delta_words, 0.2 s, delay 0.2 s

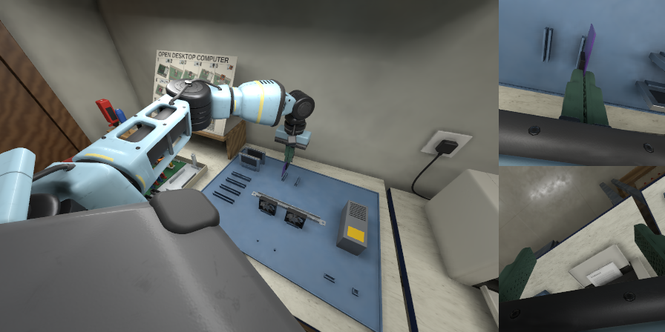R 402 108 -229, 0 100 0, -66 0 75, 110. L 149 400 496, 0 100 0, -87 0 49, 1. Base. Head 49 41. Camera 508, 0 66 75, 100 0 0

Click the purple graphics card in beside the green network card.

R right 0 L left 35 up 50 near 2 tipaway 0 close 1 B500500500 E499500
